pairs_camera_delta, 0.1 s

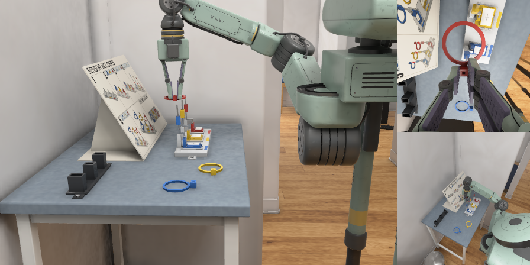R -68 -114 1148, 2 97 25, 100 -4 6, 12. Base. Camera 369, -2 -97 -26

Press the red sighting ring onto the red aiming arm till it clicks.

position x=+5 y=-10 z=+41 rotation rx=+0.5 ry=+22.2 rz=+6.0 grip=-12
